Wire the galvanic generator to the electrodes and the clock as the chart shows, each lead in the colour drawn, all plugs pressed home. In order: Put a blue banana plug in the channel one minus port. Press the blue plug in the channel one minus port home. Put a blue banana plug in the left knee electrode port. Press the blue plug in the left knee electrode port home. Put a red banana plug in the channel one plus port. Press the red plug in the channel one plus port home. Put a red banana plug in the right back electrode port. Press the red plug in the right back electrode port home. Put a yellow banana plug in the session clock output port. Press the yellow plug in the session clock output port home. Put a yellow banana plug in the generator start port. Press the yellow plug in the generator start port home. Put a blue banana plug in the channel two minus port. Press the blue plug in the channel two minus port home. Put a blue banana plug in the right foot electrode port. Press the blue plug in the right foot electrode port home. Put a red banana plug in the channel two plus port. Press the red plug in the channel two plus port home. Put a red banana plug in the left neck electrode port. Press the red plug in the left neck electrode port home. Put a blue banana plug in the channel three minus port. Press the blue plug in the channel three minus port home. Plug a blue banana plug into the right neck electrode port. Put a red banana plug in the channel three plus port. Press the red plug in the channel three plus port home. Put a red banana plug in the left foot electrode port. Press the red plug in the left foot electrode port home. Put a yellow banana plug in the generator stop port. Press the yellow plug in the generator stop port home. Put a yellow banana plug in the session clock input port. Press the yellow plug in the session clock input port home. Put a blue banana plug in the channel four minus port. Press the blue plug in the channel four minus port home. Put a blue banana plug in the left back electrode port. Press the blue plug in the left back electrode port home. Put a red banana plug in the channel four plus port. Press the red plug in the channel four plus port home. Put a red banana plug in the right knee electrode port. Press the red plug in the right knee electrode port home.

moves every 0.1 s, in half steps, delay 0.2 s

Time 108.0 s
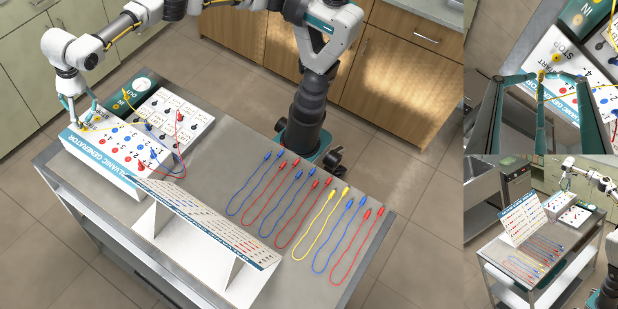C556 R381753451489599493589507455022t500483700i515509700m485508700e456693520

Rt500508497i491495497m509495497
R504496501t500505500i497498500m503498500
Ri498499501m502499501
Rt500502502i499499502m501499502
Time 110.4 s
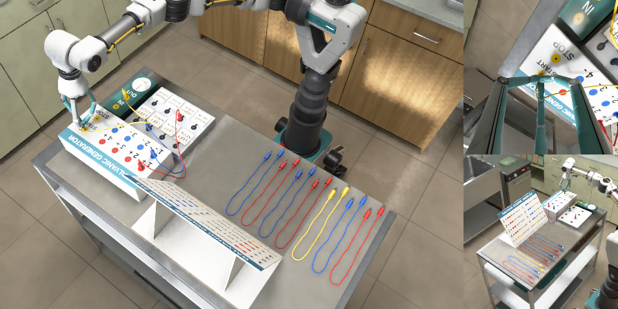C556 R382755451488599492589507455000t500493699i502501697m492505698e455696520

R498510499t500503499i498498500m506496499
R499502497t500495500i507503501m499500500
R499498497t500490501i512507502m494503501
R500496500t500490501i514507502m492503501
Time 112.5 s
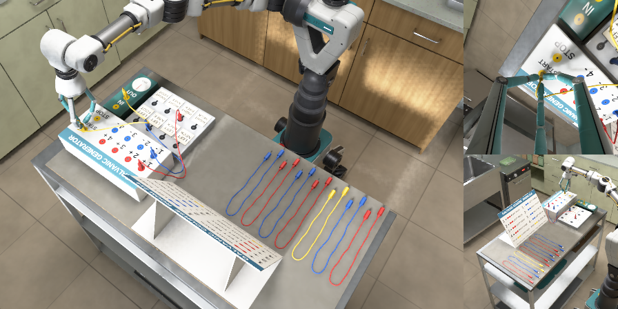C556 R381754451489599493589507455010t500491700i510505700m489507699e456693520

Rt500500499i499499500m501500500
Rt500507497i494496497m506496497
R506500502t500511496i490494495m510494495
R506512502m510494496
R506524502t500509497
R503538503
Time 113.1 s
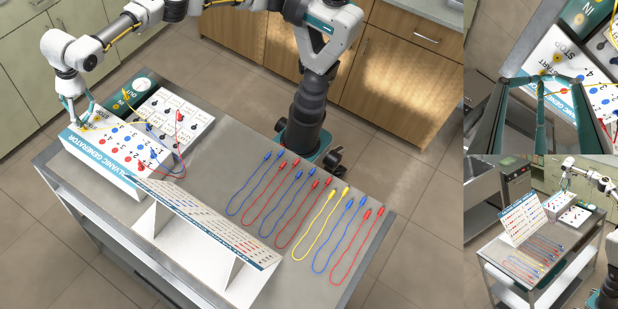C556 R381754451489599493589507455002t500494699i506503700m492505699e456693519

R501548503
R500548500
R498546499
hold
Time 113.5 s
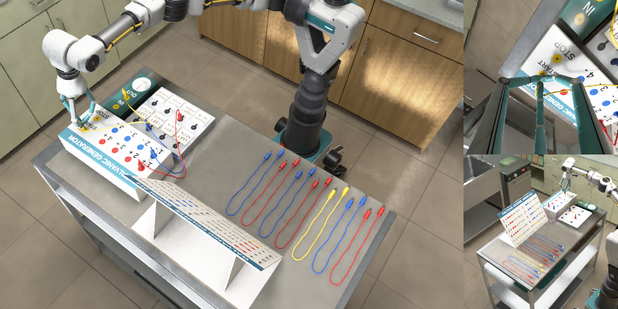C556 R381755451488599492589507455001t500494699i504502697m491504699e456694520

hold
R501528498t500507498i495497500m510497497
R503514499t500500499i502501502m504500499
R503506499t500492500i509505503m497504500
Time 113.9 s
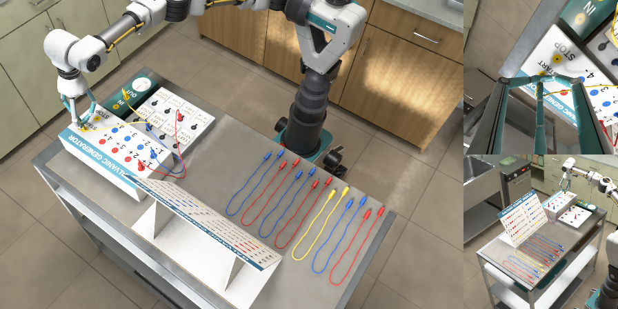C556 R381755451488599492589507455001t500494699i504502696m490504699e456695520

R504500500t500489500i511507503m495505500
R504496501t500489501i513508504m494505500
R506490502t500495501i514509505m495503501
R506466502t500499501i506503502
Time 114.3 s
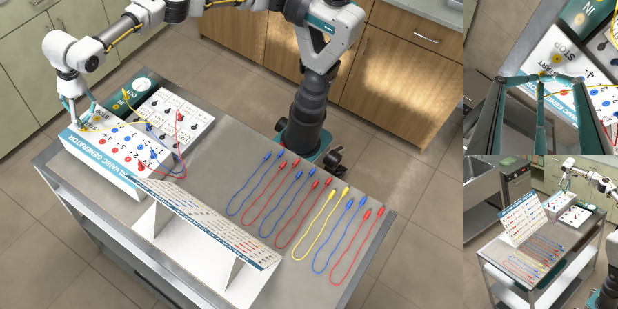C556 R381755451489599493589507455009t500487699i505503696m488507699e456695520

R508440501t500501500i499500500m497501501
R512420498i497498499
R517426500e550482419
R516450502e539496436
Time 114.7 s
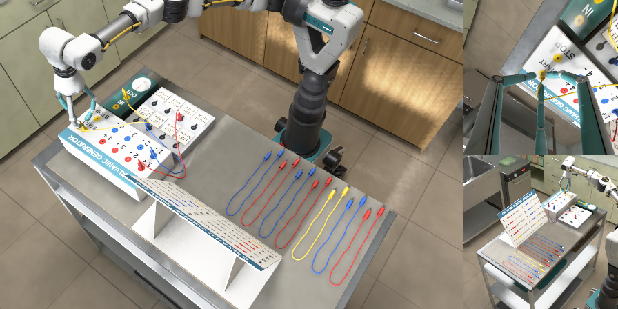C556 R380751451489599493589506455025t500482700i517510700m485509700e457693518

Re518506466
R512498507502500501500
R509498504
hold
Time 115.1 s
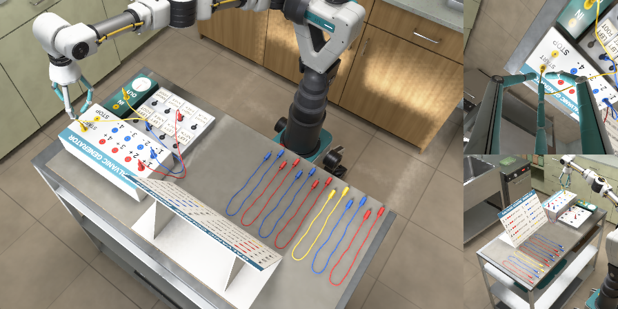C556 R381742451490599493589506455021t500482700i515509699m487509699e464691508

Rm496500501
R513492505e489498513
R519472507m495500501e479494537
R532448513e465484561
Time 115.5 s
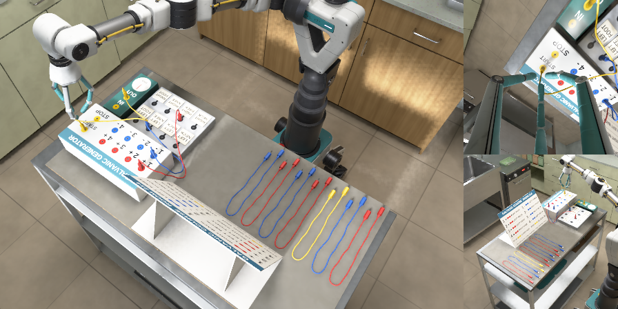C556 R381742451490599494589507455022t500482700i515509699m486509700e464691508

R554428515498498499500m498500500
R577428513501498498500m502500499
R603442506503496497500m503500499
R621460494505494493500
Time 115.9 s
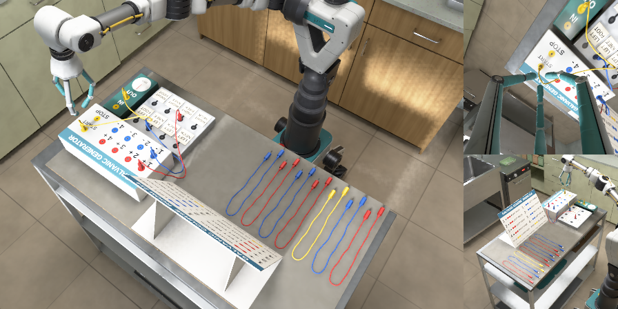C556 R385735452489599494589507455024t500482700i515509699m482509700e459688518

R632478488507492494500e487494542
R636492483507492492500e496484533
R637500481507492492500e501472524
R637504481506492491500e503470514
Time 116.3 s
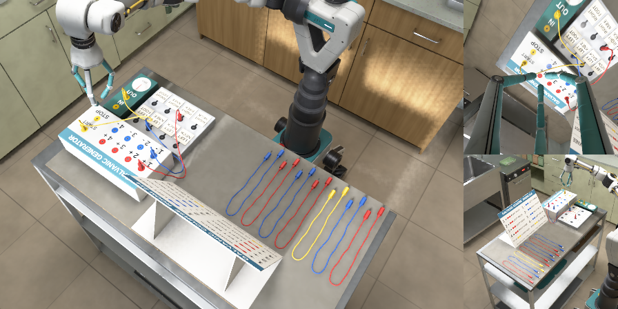C556 R404727452491599496590506458023t500482700i515509699m484509699e454687531

R635504480506492491500e507472509
R635502480506492491500e512466503
R635502480507492492500e514472493
R635502480507494494500e513478484
